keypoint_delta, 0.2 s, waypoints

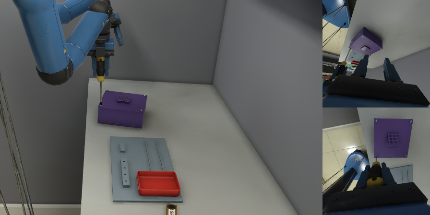R -162 522 1471, 5 99 13, 99 -7 14, 31. L -140 488 1739, 40 80 -44, 82 -9 57, 44. Base. Camera 735, 4 40 92, 99 -11 0

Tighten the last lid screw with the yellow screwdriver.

R501501501531498508469503491 L501500501498500498497500499 B500500500
